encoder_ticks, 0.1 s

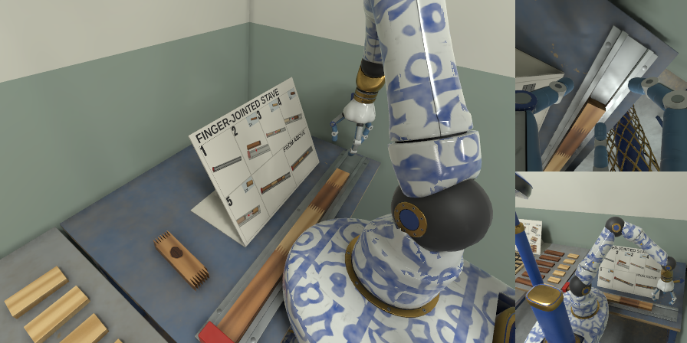R joints 27 37 -38 107 31 47 94, 310 -373 100, 0 0 -100, -100 -9 0, 78, tips 0 -46 147, 40 23 147, -42 23 147. Torso joints 587. Base. Camera 106 344 556, 47 -59 -66, -76 -65 5
2352,2468,1613,3262,2397,2584,3113,78,0,-46,147,40,23,147,-42,23,147,587,0,0,2048

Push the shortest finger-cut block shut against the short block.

2346,2459,1602,3253,2385,2605,3123,77,0,-47,147,39,23,147,-41,23,147,586,0,0,2048
